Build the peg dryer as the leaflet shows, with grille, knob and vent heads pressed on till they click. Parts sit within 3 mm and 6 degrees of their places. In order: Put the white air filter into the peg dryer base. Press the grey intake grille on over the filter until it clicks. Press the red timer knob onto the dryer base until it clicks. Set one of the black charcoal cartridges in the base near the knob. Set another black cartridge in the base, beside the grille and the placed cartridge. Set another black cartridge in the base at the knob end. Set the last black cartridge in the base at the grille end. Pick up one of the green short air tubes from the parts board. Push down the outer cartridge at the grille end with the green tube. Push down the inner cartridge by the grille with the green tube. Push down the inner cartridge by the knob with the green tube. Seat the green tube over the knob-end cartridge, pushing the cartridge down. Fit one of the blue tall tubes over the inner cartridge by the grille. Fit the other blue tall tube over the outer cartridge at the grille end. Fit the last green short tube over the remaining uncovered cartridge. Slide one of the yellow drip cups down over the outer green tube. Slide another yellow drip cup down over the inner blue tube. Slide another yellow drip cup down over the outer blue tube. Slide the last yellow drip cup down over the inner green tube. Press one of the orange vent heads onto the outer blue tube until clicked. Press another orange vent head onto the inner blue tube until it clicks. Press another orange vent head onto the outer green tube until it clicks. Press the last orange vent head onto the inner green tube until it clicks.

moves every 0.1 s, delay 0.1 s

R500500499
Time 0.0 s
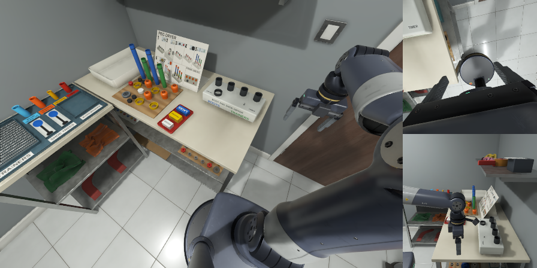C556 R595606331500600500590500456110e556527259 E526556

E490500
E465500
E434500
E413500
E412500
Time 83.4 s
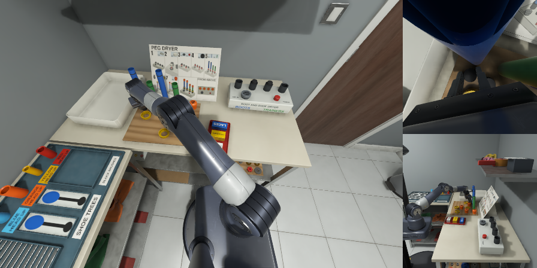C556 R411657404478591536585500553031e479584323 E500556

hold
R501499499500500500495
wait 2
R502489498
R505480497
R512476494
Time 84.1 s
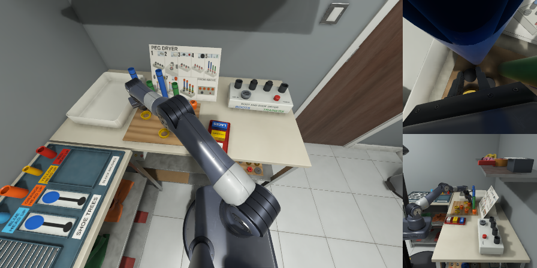C556 R411656404478591536585500553030e480583322 E500556

R520477490500501500500
R528475486500502500500
R534475484500503500500
R539477484500504500500
R544478485499505500500
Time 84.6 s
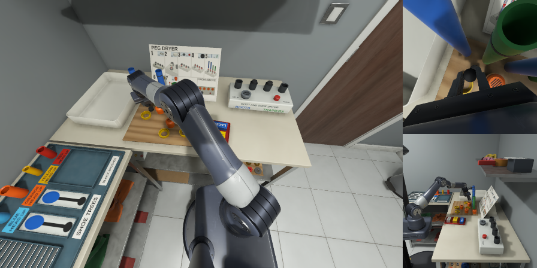C556 R422643398479590537586500551030e488564317 E500556

R548480488499506500500
R551482492500507500500
R553484495500507499500
R552487498500507499500
R553489500500507500500
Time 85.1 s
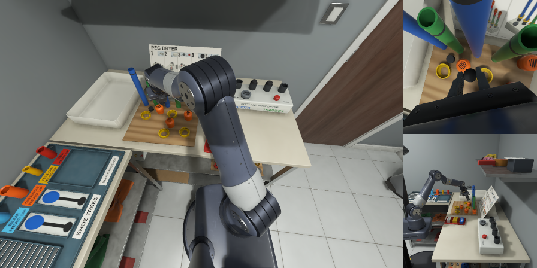C556 R451633393483591539592500539030e506544307 E500556

R554489501500508500500
R554490502499508500500
R553491503500508499500
R553492504500509499500
R553492505500509500500
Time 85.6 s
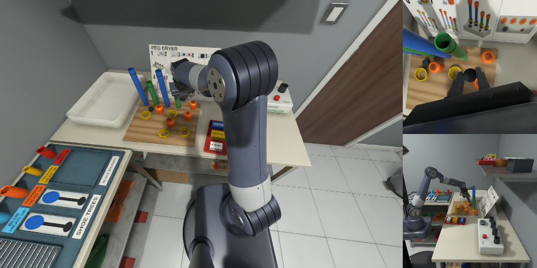C556 R480628394489591541597500525030e519537302 E500556

R554493506500509500500
R554494506500509500500
R553494507500509499500
R554495508500509499500
R555495509500509500500
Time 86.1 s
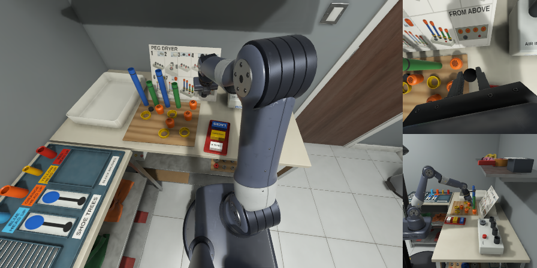C556 R509625398496591542600500508030e529534300 E500556

R553495509500509500500
R553496510500509500500
R552497510500509499500
R553497511500509499500
R554497511500509500500
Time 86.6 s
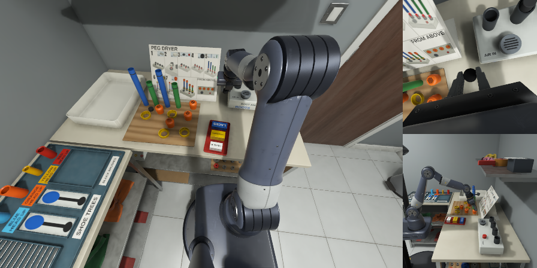C556 R535623403503591542600500493030e536535302 E500556

R552498511501509500500
R552498512501509499500
R551498513500508499500
R553498514500508500500
R552499514500508500500
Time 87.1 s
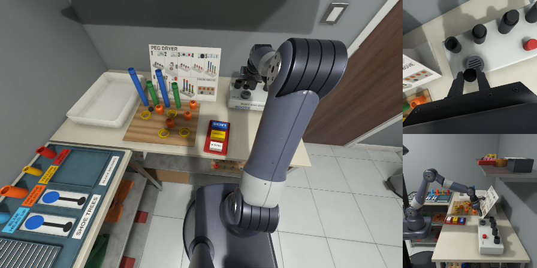C556 R564622410510591541597500477030e545539308 E500556

R551500514500508500500
R551500514501507499500
R550500514501507499500
R551500513500506500500
R551501514500506500500
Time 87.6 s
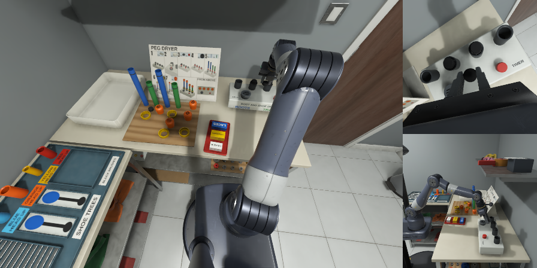C556 R592622418515591539593500463030e557548318 E500556

R549502513501505499500
R546504513501505499500
R540505510500504500500
R533506508500503500500
R522507506
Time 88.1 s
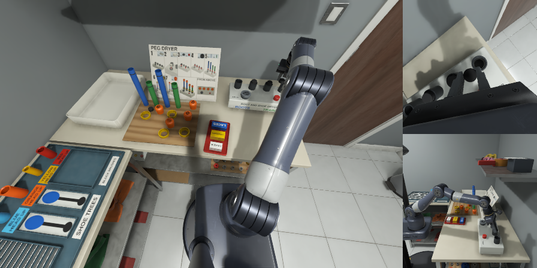C556 R620625426519591537589500454030e572567329 E500556

R513507503
R506504501
hold
hold
hold
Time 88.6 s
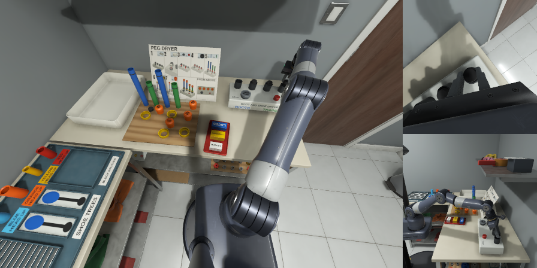C556 R625627427519591537589500454030e574571331 E500556

hold
hold
R498499499
hold
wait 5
R499502498
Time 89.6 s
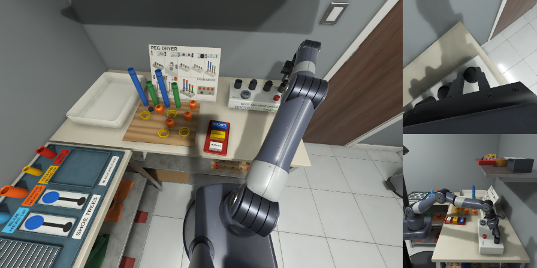C556 R624627427519591537589500454030e574571331 E500556

R499506496
R499506497
R500505498
R500505499
R500503499
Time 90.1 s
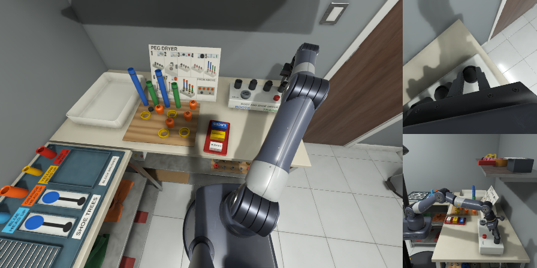C556 R624631427519591537589500454030e574570330 E500556

R499501499
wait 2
R499501499500500500514
hold
R500500499
hold
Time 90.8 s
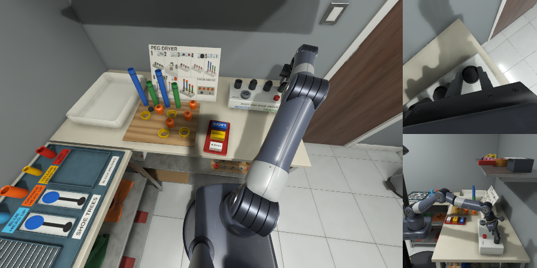C556 R624631427520591537589500454044e573570330 E500556

hold
hold
R497491497
R492483495
R482484492
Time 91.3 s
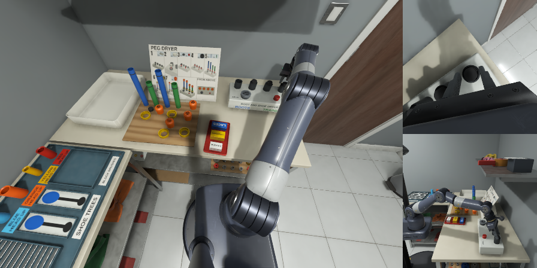C556 R623629426520591537589500454044e573569330 E500556

R472491490
R465495489501500500500
R462497488501499499500
R458499487501499499500
R455500486
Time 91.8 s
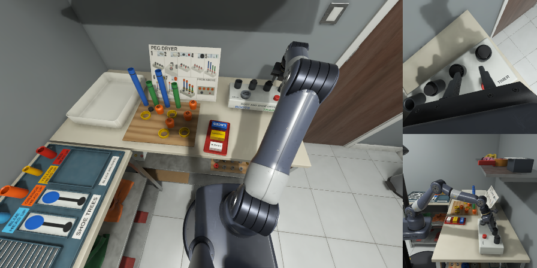C556 R604626420520590539589500454044e562553322 E500556

R452501484502499500500
R451502484502499499500
R450502484502499499500
R449503485502499499500
R450503485502499499500
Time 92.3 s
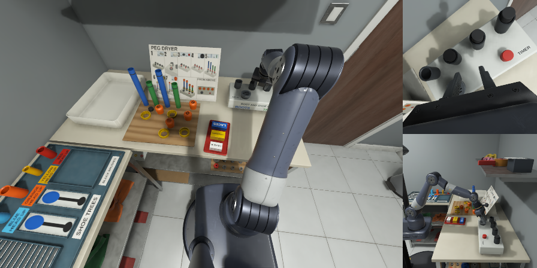C556 R580627413521588542590500456044e551543314 E500556

R450503485502499499500
R450504485502499499500
R450504485503499499500
R451504485503499500500
R450504485502499500500
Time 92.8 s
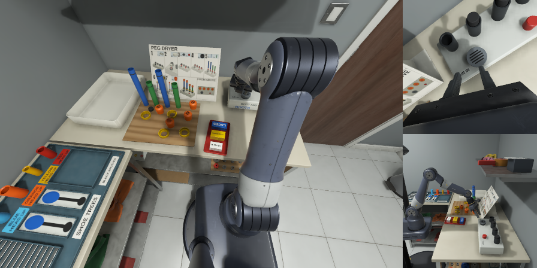C556 R550630404522585547590500457044e537536305 E500556

R450505485502499499500
R450505486503499499500
R450504487503498499500
R449505487503498499500
R450505487503499499500
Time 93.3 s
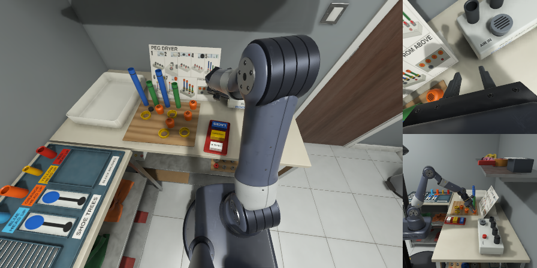C556 R525632398523582552591500459044e529535301 E500556

R449505488503499499500
R449505489503499499500
R449504490503499499500
R450504491502499499500
R449505491502498499500
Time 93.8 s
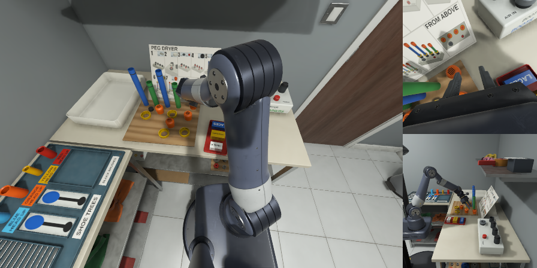C556 R496635392525579557592500461044e516537301 E500556

R450505493503498500500
R449505494503499500500
R448505495503499499500
R450504496
R450504497502499500500
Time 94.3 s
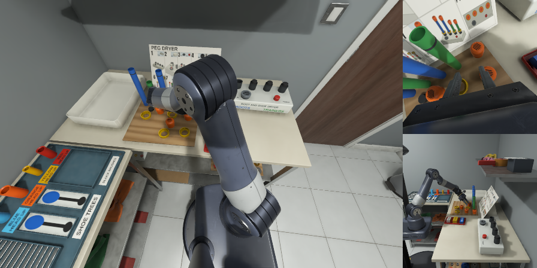C556 R468638389525575561593500463044e501544302 E500556

R449504499503499499500
R449505501503499499500
R449505502502498500500
R450504504502498500500
R453504506
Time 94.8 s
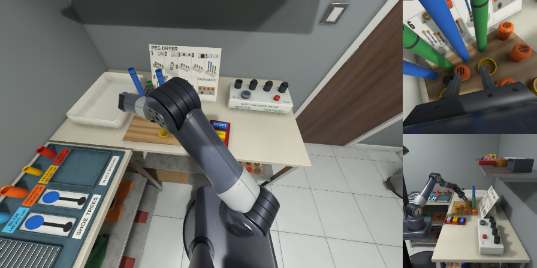C556 R439641390524572565594500465044e484557305 E500556

R460504507501499500500
R467502506502499500500
R476501505
R484501504
R493500502
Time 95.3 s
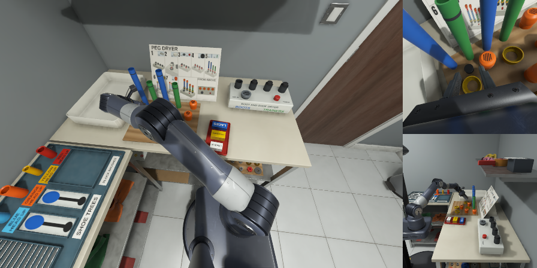C556 R420643393524571566594500465044e471575308 E500556

R499499500
hold
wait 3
R502499500
hold
R502499500
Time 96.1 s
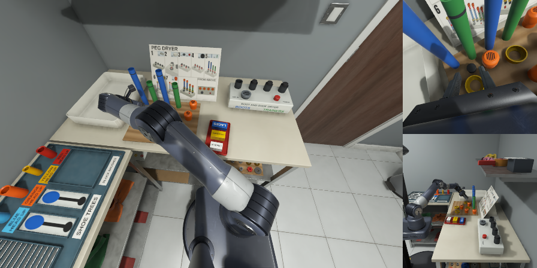C556 R419643394524571566594500466044e471576308 E500556

hold
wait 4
R504508505500500500495
R506519511
R507525515
R506523515
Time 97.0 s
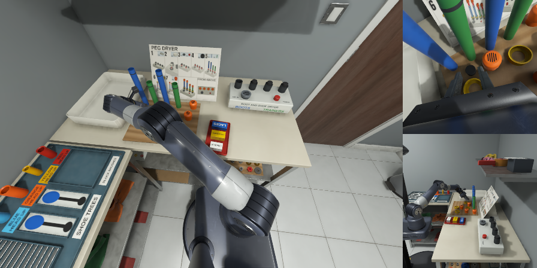C556 R421650398524571566594500466039e471580311 E500556

R505519512
R504514509
R502507504
hold
hold
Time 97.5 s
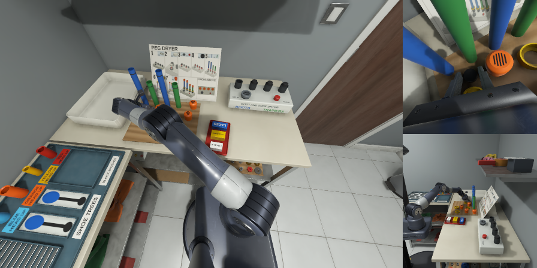C556 R423657402524571566594500466039e470585314 E500556

hold
R501499499500501500500
R501499499500501500495
R501499499
R501498499500500500495
hold
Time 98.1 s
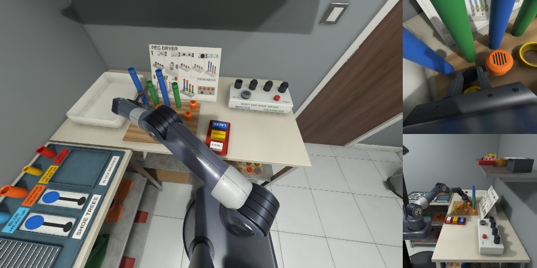C556 R423657402525571566594500465034e470586314 E500556

R501499499500500500495
hold
R501499500500500500495
hold
hold
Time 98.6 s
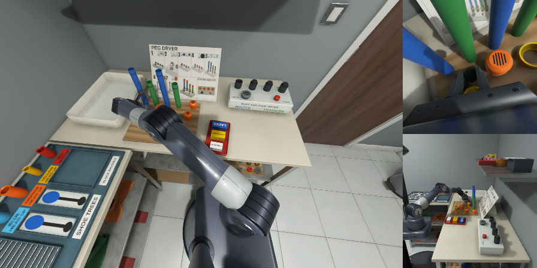C556 R423657402525571566594500465030e470586314 E500556

hold
R501487499
R502475498
R505467497500499500500
R510464496
R518465493500499500500
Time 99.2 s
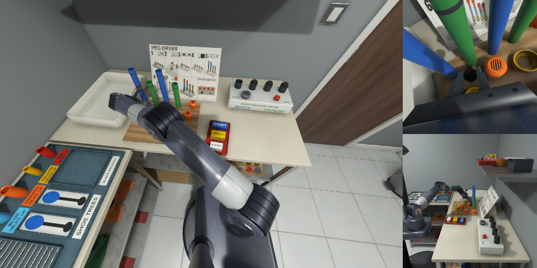C556 R424648402525571566594500466030e472580313 E500556

R526468490500498501500
R536474487499497501500
R544479485499497500500
R549483487499497500500
R552485490499496500500
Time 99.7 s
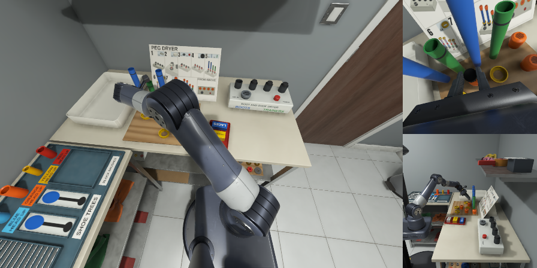C556 R442632396520571567596500471030e489553305 E500556

R553487494499496500500
R553488498499497500500
R554489501499497500500
R553490503499496500500
R553491507500496500500
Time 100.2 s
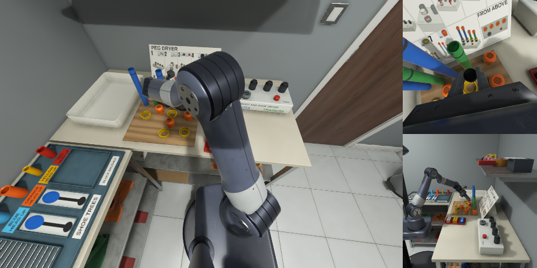C556 R468626394516572567597500477030e505540299 E500556

R553492511500497500500
R552493514500497500500
R551494517
R551495520500498500500
R551496522500497499500
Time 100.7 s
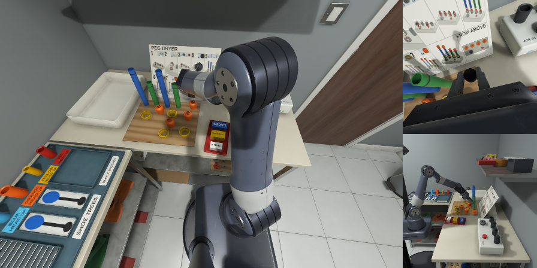C556 R499622402511573568599500484030e522534298 E500556

R549497524
R549497526501499500500
R548498527501499500500
R547499526501499500500
R547499527501499500500
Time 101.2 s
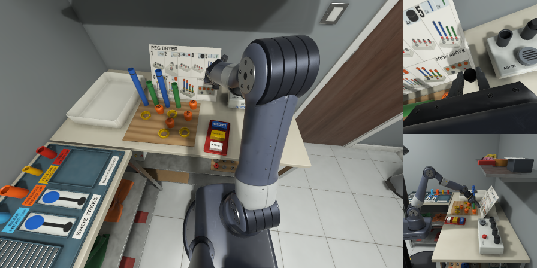C556 R522621414509573568599500487030e530536303 E500556

R546500527501499499500
R546501527501499499500
R544502526
R539504523501500500500
R531506518
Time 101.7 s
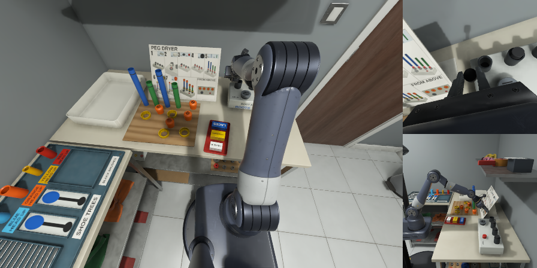C556 R549622431508572569599500488030e541544316 E500556

R521507511501500500500
R512508506
R506505502
hold
hold
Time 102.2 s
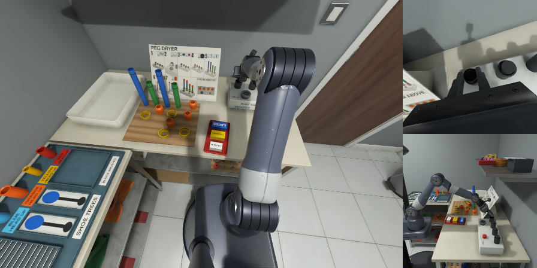C556 R558626436508571570599500489030e544547320 E500556

hold
hold
hold
R499499499
R499499498
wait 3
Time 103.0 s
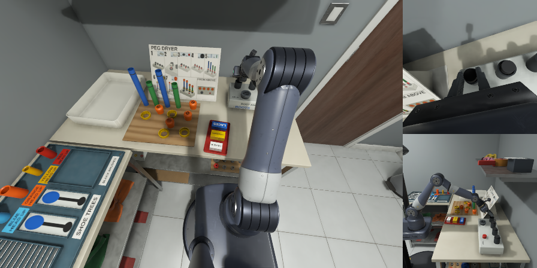C556 R557626436508571570599500489030e544547320 E500556

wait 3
R500505501
R500510502
R500509502
R501506500
R501504499
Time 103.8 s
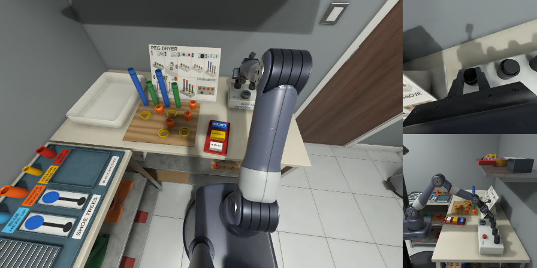C556 R557629437508571570599500489030e544548321 E500556

R500503498
hold
hold
R500501498500500500516
hold
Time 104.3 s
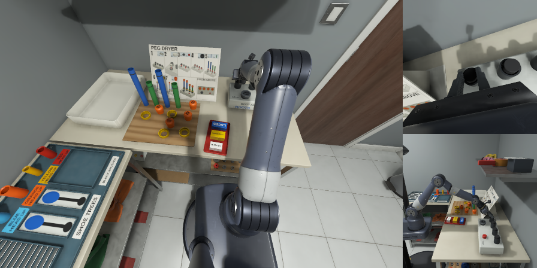C556 R557630437508571570599500488030e544549322 E500556

hold
hold
hold
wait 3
R498491497
R495485493
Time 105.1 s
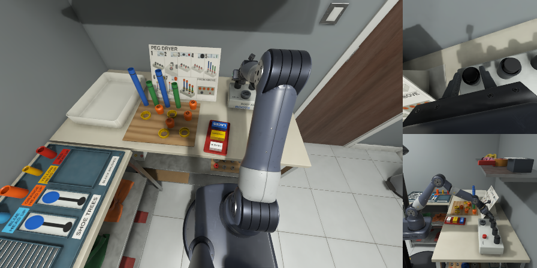C556 R557631436508571570599500488046e544548321 E500556

R486487490500499500500
R478495489500498500500
R470500488500494500500
R466503486500489500500
R463504485500485500500
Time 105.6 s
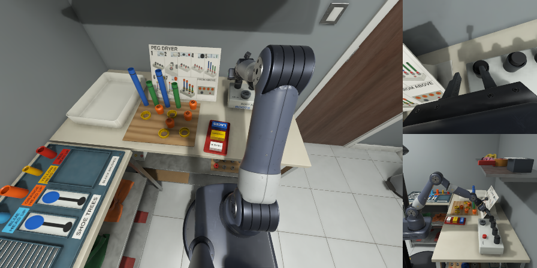C556 R546627431504571570600500495046e540544316 E500556

R462505485500483500500
R463505486500483500500
R466505487500483500500
R467505487500482500500
R469505487500482500500
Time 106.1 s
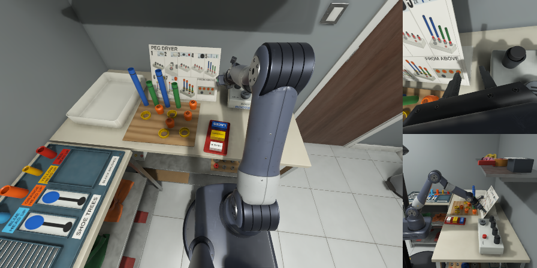C556 R526630424482571568597499526046e537542314 E500556

R471505488500482500500
R471506487500482501500
R471506487500482501500
R470506487500482500500
R471505488500483500500
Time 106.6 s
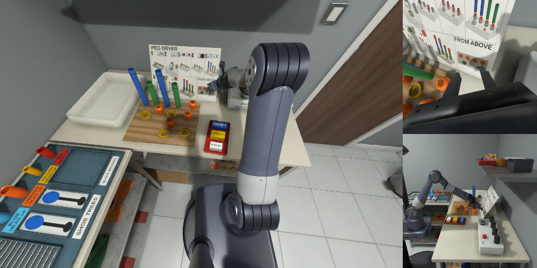C556 R511633418462571559584500554046e536543315 E500556

R470506487500483500500
R469506486500483500500
R469507486500483500500
R467507485500482500500
R465507484500483501500
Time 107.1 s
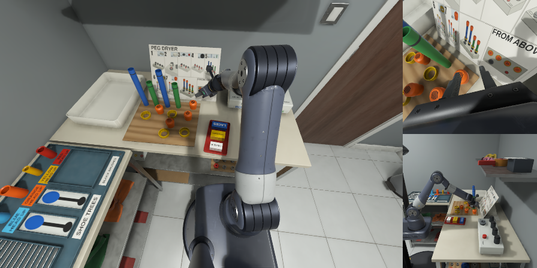C556 R492638410444571542560499580046e531546319 E500556

R468507485500486501500
R471506487500488500500
R478505490500492500500
R485504492500495500500
R494501495
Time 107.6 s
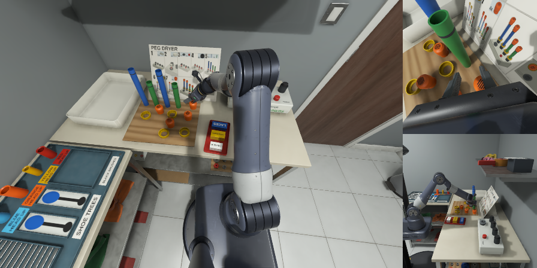C556 R477641404436571529541500591046e526549321 E500556

R499499498
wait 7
R501499499
hold
hold
R491505503
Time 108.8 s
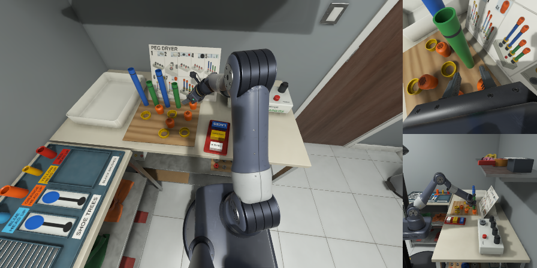C556 R476642403436571528540500592046e526549321 E500556

R481512507
R476515509
R476514509
R480512507
R486508504500500501500
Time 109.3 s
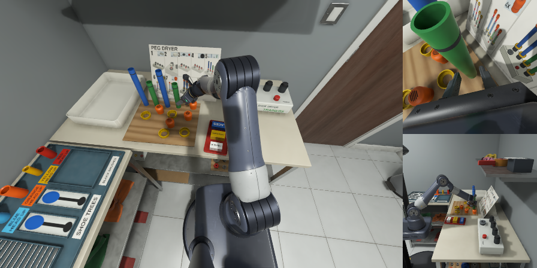C556 R464649408436571528540500592046e519556327 E500556

R493503502
hold
hold
hold
R501499499501500500460
R501499499500500500460
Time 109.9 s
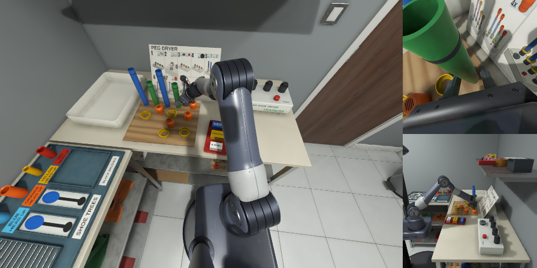C556 R462650409435571528540500592044e518557328 E500556

R501499499500500500461
hold
hold
hold
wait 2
R501490499
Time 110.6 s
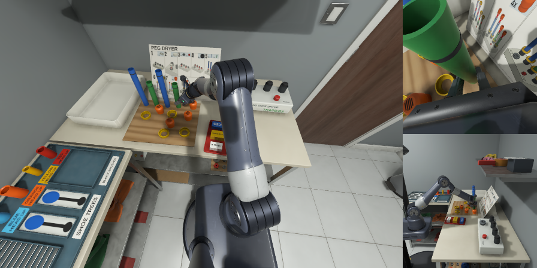C556 R462650409435571528540500592031e518557328 E500556

R501481499
R501476499
R501476499
R507476501
R515477503
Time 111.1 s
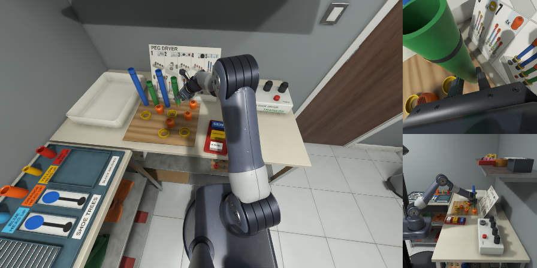C556 R463639409435571528540500592031e520552324 E500556

R530478508500505500500
R543478513500511500500
R547480514500515500500
R547483514500518500500
R544487513500519500500
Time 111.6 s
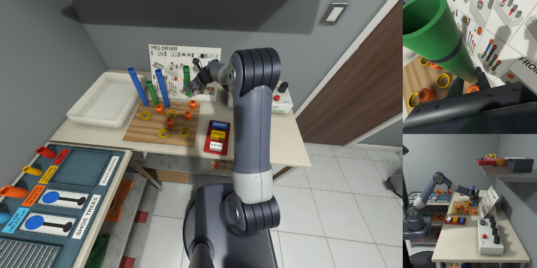C556 R484629415443571541558500581031e529546319 E500556

R541488513500519500500
R539489512500518500500
R538489511501518500500
R538490511501519500500
R536490510500519500500
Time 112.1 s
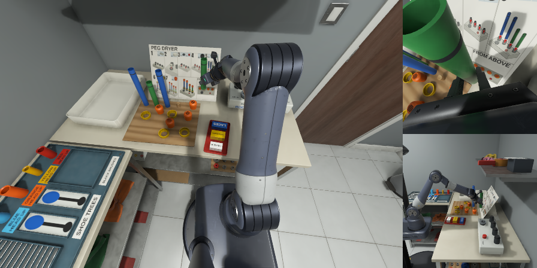C556 R504624422458570557581500559031e533543315 E500556

R537491510500518500500
R537491510500518499500
R538491510500518499500
R538491510500518500500
R541491511500519500500
